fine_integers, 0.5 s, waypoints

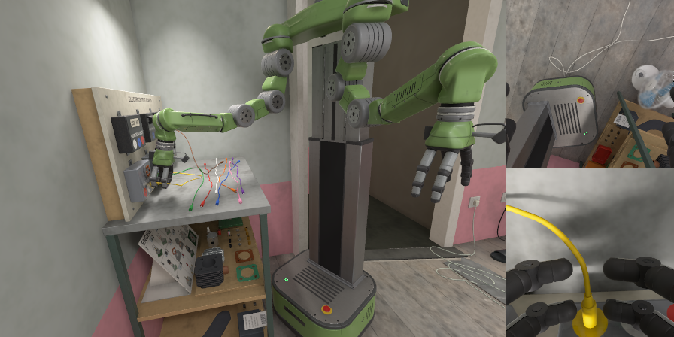R 652 -278 910, 21 -13 -97, 52 86 0, 21, tips 18 -20 131, 18 18 130, -18 18 130, -18 -19 130. L 240 479 983, 0 -1 -100, 99 -14 0, 126, tips 18 74 147, 18 -74 147, -18 -74 147, -18 74 147. Base. Camera 876 598 1199, -58 -76 -28, -78 62 -7
65249,-27824,90992,7788,27961,-956,2139,1839,-1962,13122,1842,1777,13007,-1842,1794,13010,-1842,-1851,12984,23994,47871,98292,23717,20550,-67,12610,1842,7400,14658,1842,-7405,14655,-1842,-7406,14655,-1842,7408,14654,0,0,0

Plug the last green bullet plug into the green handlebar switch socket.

61346,-25562,93889,7777,27963,-960,2561,1839,-2126,13055,1842,2091,13070,-1842,2131,13058,-1842,-2131,13031,23978,47876,98296,23704,20543,-71,12610,1842,7401,14657,1842,-7408,14653,-1842,-7408,14653,-1842,7408,14653,-17,16,-1
